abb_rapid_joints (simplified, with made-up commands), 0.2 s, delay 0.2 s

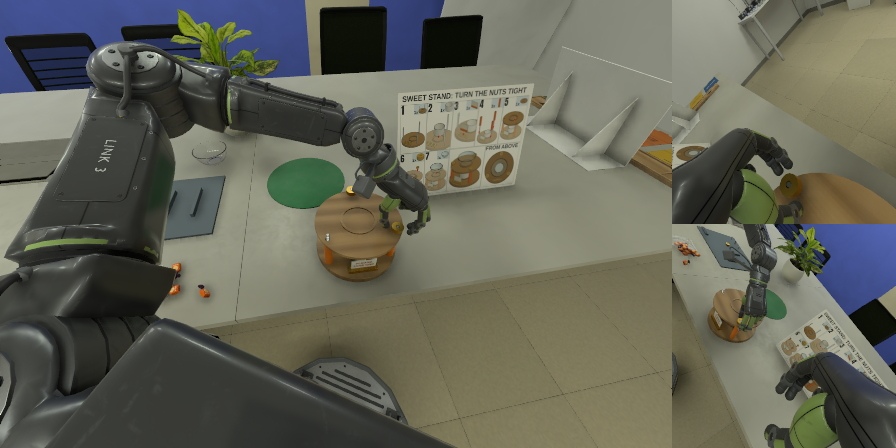R joints 129 67 -96 89 -55 89 151, 423 -319 345, -2 -2 -100, 51 86 -3, 36, tips 15 21 125, 23 72 125, 6 73 125, -10 40 66, -22 39 60. L joints 110 31 -112 104 115 -40 -18, 434 3 129, 0 1 -100, -16 99 1, 37, tips 15 -21 124, 24 -73 126, 7 -73 125, -10 -40 66, -21 -40 59. Torso joints 297. Base. Head 20 50. Camera 94 26 511, 60 22 -77, 34 -94 0
T_ROB_R: MoveAbsJ [129.4,67.2,-96.4,89.3,-54.5,89.5,151.4], v10, fine, tool0;
T_ROB_R: g_MoveTo 36.0;
T_ROB_R: Set_thumb [15.1,21.2,124.6];
T_ROB_R: Set_index [23.1,72.0,125.2];
T_ROB_R: Set_middle [5.8,72.6,125.2];
T_ROB_R: Set_ring [-9.7,40.0,65.9];
T_ROB_R: Set_little [-21.5,38.7,59.7];
T_ROB_L: MoveAbsJ [109.9,30.8,-111.5,104.3,115.4,-40.2,-18.4], v10, fine, tool0;
T_ROB_L: g_MoveTo 37.1;
T_ROB_L: Set_thumb [14.9,-21.0,124.1];
T_ROB_L: Set_index [23.8,-72.9,125.6];
T_ROB_L: Set_middle [6.8,-73.3,125.4];
T_ROB_L: Set_ring [-10.0,-40.1,66.0];
T_ROB_L: Set_little [-21.2,-39.7,58.7];
Set_torso [296.9];
Set_base [0.0,0.0,0.0];
Set_head [20.1,50.4];

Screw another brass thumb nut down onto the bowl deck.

T_ROB_R: MoveAbsJ [129.4,67.1,-96.4,89.3,-54.6,89.4,151.4], v10, fine, tool0;
T_ROB_R: g_MoveTo 36.2;
T_ROB_R: Set_thumb [15.3,21.4,124.8];
T_ROB_R: Set_index [23.2,71.9,125.2];
T_ROB_R: Set_middle [5.8,72.7,125.2];
T_ROB_R: Set_ring [-9.7,40.0,65.0];
T_ROB_R: Set_little [-21.3,38.6,59.7];
T_ROB_L: MoveAbsJ [126.9,23.5,-130.0,114.3,90.9,-24.9,36.6], v400, fine, tool0;
T_ROB_L: g_MoveTo 37.5;
T_ROB_L: Set_thumb [15.5,-20.9,124.1];
T_ROB_L: Set_ring [-10.1,-40.2,66.1];
T_ROB_L: Set_little [-21.4,-38.7,59.4];
Set_base [0.0,0.1,0.0];
